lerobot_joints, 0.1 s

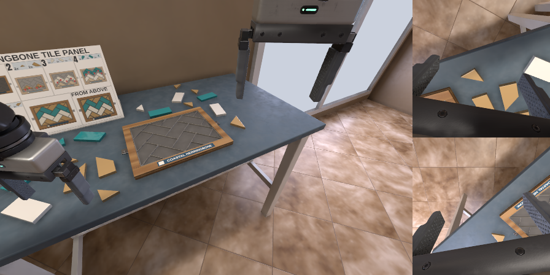R joints 131 27 -101 94 -54 96 -115, 394 -88 304, 0 0 -100, 0 100 0, 110. L joints 95 85 -82 137 100 -99 54, 282 299 139, 0 0 -100, 0 100 0, 110. Torso joints 360. Base. Head 5 40. Camera 125 7 423, 77 6 -64, 8 -100 0
{"right_j1.pos": 130.7, "right_j2.pos": 27.1, "right_j3.pos": -100.9, "right_j4.pos": 93.8, "right_j5.pos": -53.6, "right_j6.pos": 96.2, "right_j7.pos": -114.7, "right_grip.pos": 100, "left_j1.pos": 95.4, "left_j2.pos": 84.6, "left_j3.pos": -82.1, "left_j4.pos": 137.4, "left_j5.pos": 100.5, "left_j6.pos": -98.6, "left_j7.pos": 53.7, "left_grip.pos": 100, "t1.pos": 359.8, "forward.pos": 0.0, "left.pos": 0.0, "turn_left.pos": 0.0, "pan.pos": 4.5, "tilt.pos": 39.6}

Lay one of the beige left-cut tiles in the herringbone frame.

{"right_j1.pos": 130.7, "right_j2.pos": 27.2, "right_j3.pos": -100.9, "right_j4.pos": 93.9, "right_j5.pos": -53.7, "right_j6.pos": 96.2, "right_j7.pos": -114.8, "right_grip.pos": 100, "left_j1.pos": 95.5, "left_j2.pos": 84.5, "left_j3.pos": -82.0, "left_j4.pos": 137.5, "left_j5.pos": 100.4, "left_j6.pos": -98.6, "left_j7.pos": 53.9, "left_grip.pos": 100, "t1.pos": 359.8, "forward.pos": 29.1, "left.pos": -1.8, "turn_left.pos": -7.1, "pan.pos": 4.5, "tilt.pos": 39.6}
